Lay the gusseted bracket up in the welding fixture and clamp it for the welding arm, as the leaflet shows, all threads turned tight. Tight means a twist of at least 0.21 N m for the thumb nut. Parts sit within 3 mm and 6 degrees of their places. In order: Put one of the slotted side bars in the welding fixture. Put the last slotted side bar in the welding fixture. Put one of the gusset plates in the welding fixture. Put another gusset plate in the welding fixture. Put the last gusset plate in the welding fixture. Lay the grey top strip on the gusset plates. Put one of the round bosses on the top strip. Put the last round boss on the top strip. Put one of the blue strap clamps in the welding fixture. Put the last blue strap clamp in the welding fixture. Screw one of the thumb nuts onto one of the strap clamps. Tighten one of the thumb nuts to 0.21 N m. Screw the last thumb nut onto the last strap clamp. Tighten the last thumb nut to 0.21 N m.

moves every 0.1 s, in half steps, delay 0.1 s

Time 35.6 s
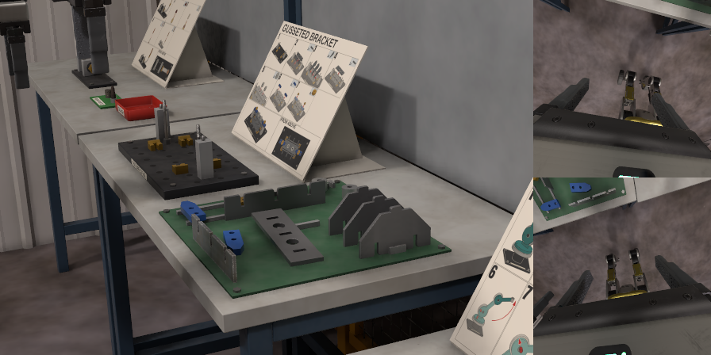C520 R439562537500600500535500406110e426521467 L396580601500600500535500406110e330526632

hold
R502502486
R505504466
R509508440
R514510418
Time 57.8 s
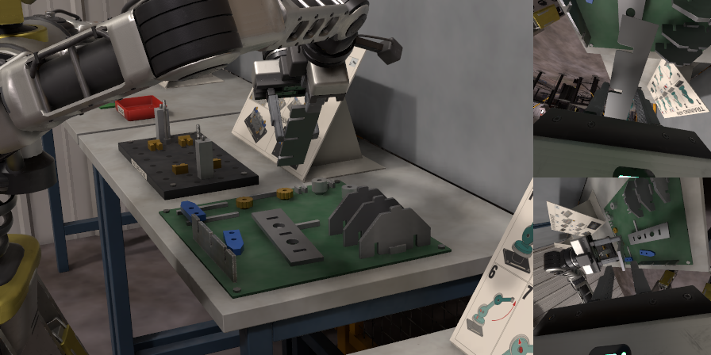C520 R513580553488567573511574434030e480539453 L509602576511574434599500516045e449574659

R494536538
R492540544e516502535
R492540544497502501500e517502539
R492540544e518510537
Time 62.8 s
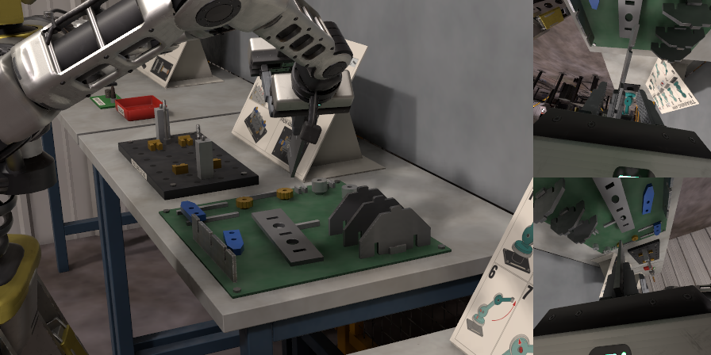C520 R510597572488568572401499484006e483530476 L508596582511574434599500516029e447572660

L507538464497500501500
L504530474497500501500
L503516484
L500506494
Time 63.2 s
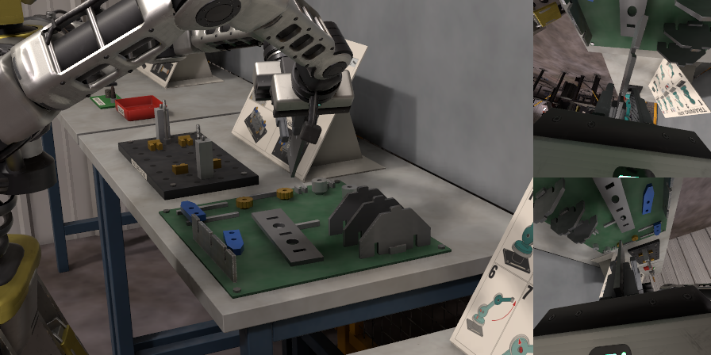C520 R510597571488568572401499484006e483530476 L509603575510573432599502516030e450575658

hold
hold
hold
L500500500500500500470
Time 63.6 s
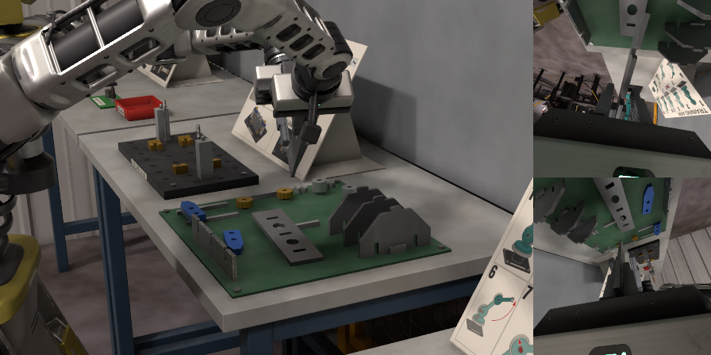C520 R510597572488568572401499484006e483530476 L509603575510573432599501516030e449575658

hold
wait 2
R498496499
hold
hold
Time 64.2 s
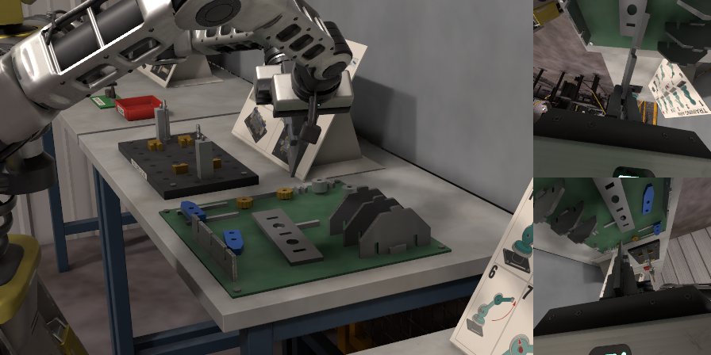C520 R510597571488568572401499484006e482529476 L509603575510573432599501516006e449575658

hold
R500498500502500501524
hold
hold
hold
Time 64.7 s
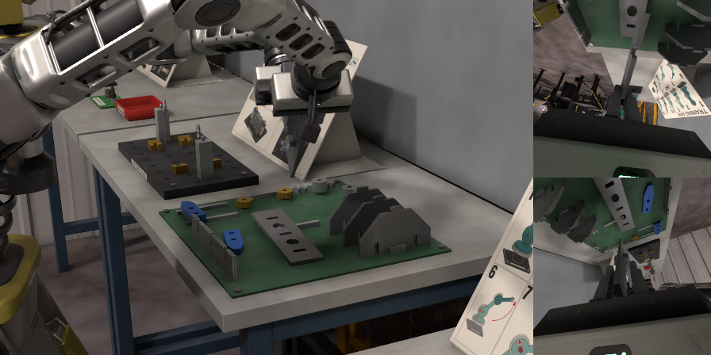C520 R510596572488568573401499485030e482529475 L509604575510573432599502516006e450576658

hold
hold
R501492492
R504478476
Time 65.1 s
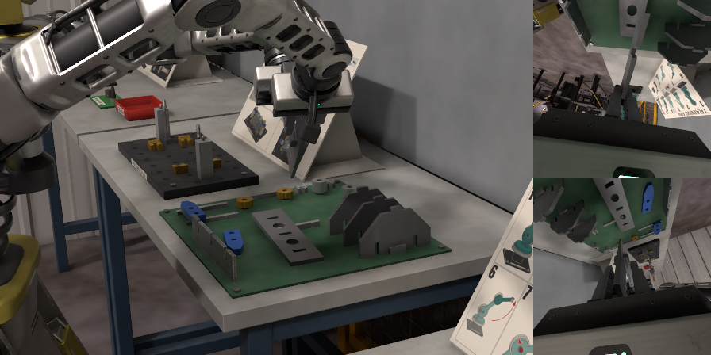C520 R510596571488568573401499484030e482529474 L509604575510573432599502516006e450576658

R505462458e479476468 L494498511502500501500
R509446440e472470457 L485504533504498501500
R512436430e470480442 L476508562508498502500
R509438425498500499500e473492435 L467512584513498504500
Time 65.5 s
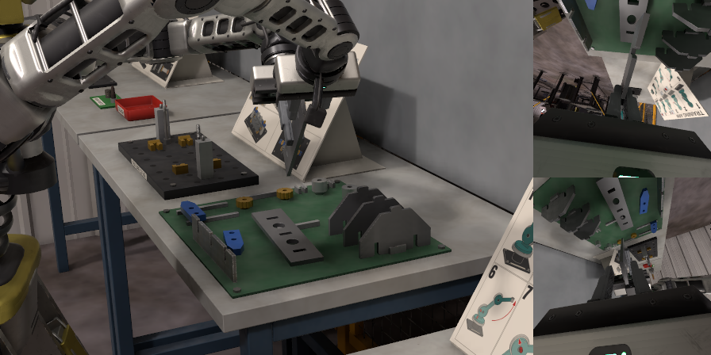C520 R512585559488568573401499485030e477524464 L506605582509575435599502517006e444575661

R505448418496500501500e471500432 L463514595517496505500
R501462410492498499500e469506433 L459516600517496505500
R497478405488498498500e469516431 L459518602515496507500
R494490399484500497500e467520433 L461516603515496507500
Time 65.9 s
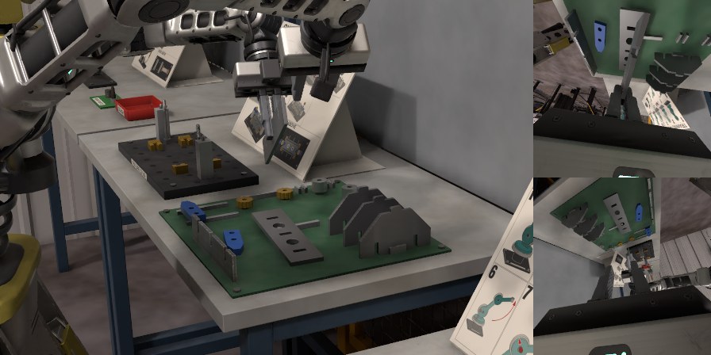C520 R512576542488571570401499484030e471525453 L499608601508582444598503520006e433572666

R491496396482500496500e466524437 L461516603517496505500
R489500396482500498500e464522442 L459516602517496505500
R489504398482500498500e465524447 L459516602517496505500
R489506398482500498500 L461516603517496505500
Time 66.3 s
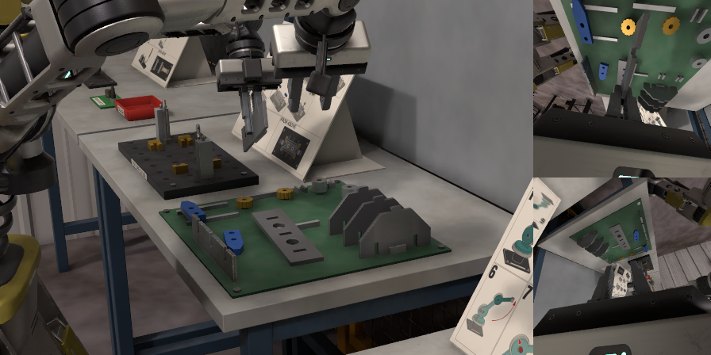C520 R510575519490579560401499485030e464530438 L490612624506589455597505523006e419569670

R489504396482500498500e462524454 L461516603517496505500
R487504395480498498500e465530457 L461514603518494504500
R489504398480498496500e464526463 L461514603518494504500
R489504402482500496500 L459516602517496505500
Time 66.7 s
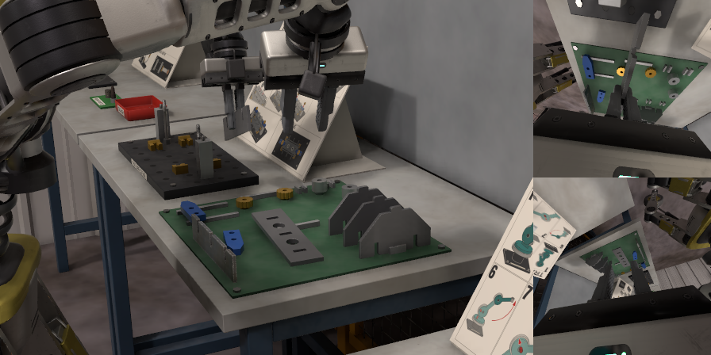C520 R508576493493588548401500485030e453537426 L480616650505595469596505528006e405565670

R491504417485500500500 L461516603516496503500
R494502441490500499500e487522483 L461514601516494503500
R496502465492498499500 L461514601518494504500
L461514603518496504500
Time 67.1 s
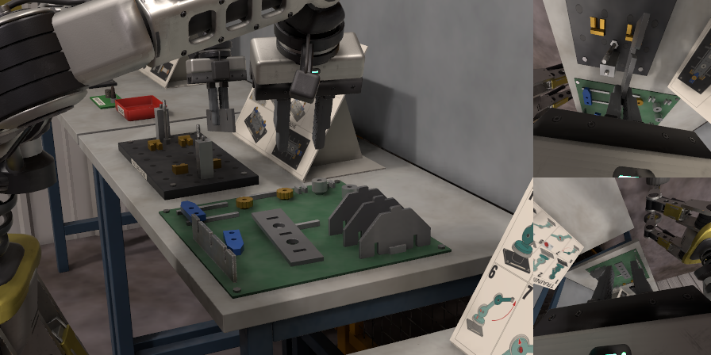C520 R506577479493591540401500485030e449541421 L471620673503598481595503532006e399562670

L461514603518496504500
R500500500 L459516600518494504500
L463524597516494503500e494506500
L464536592516494503500
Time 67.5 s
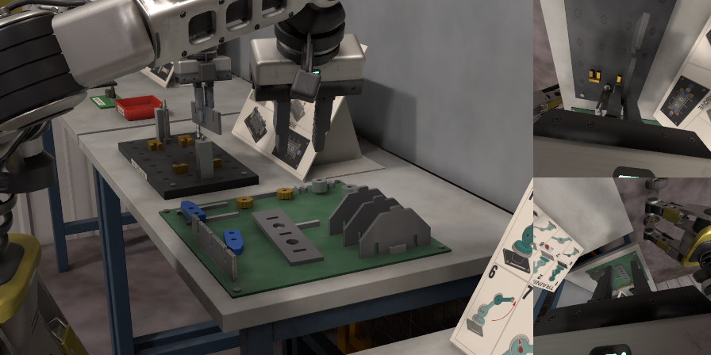C520 R506577479493592540401499484030e449541422 L463624693501600492593502535006e397561669

L473546571512496502500
L485548541508498501500
L495538517
L501524503
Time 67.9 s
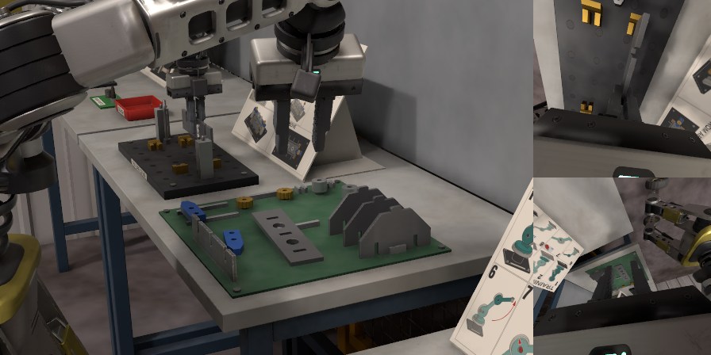C520 R506577479493592540401499484030e449541422 L458635706500600500593500538006e398563670

L503510499
hold
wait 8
L499494497
R500502500
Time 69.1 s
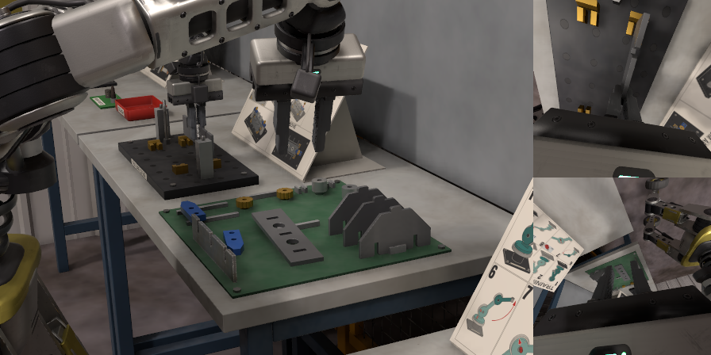C520 R506577479493592540401499484030e449541422 L458637706500600500593500538006e399563670

L500496500
hold
hold
hold
